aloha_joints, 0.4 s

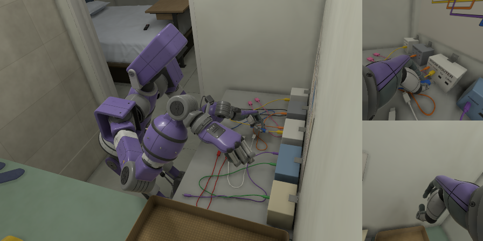R joints 114 51 -35 96 38 -97 45, 607 -368 448, 46 -6 -89, 78 -45 43, 10, tips 17 29 107, 18 65 108, 7 43 74, -10 41 66. L joints 44 12 -20 121 -23 -92 97, 564 185 87, 65 -22 -73, -35 -94 -3, 2, tips 18 -35 124, 16 -59 125, 7 -45 63, -10 -43 56. Torso joints 399. Base. Camera 724 -865 1015, -39 68 -62, 91 38 -15
[0.772, 0.214, -0.350, 2.112, -0.406, -1.603, 1.698, 0.02, 0.018, -0.035, 0.124, 0.016, -0.059, 0.125, 0.007, -0.045, 0.063, -0.010, -0.043, 0.056, 1.990, 0.895, -0.609, 1.670, 0.661, -1.687, 0.786, 0.11, 0.017, 0.029, 0.107, 0.018, 0.065, 0.108, 0.007, 0.043, 0.074, -0.010, 0.041, 0.066, 0.399, 0.000, 0.000, 0.000]

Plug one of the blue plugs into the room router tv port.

[0.910, 0.118, -0.446, 1.862, -0.623, -1.737, 1.935, 0.00, 0.018, -0.042, 0.122, 0.017, -0.051, 0.122, 0.007, -0.045, 0.062, -0.010, -0.043, 0.056, 1.990, 0.895, -0.609, 1.670, 0.661, -1.687, 0.786, 0.11, 0.017, 0.028, 0.106, 0.017, 0.065, 0.108, 0.007, 0.043, 0.075, -0.010, 0.041, 0.065, 0.399, 0.000, 0.000, 0.000]
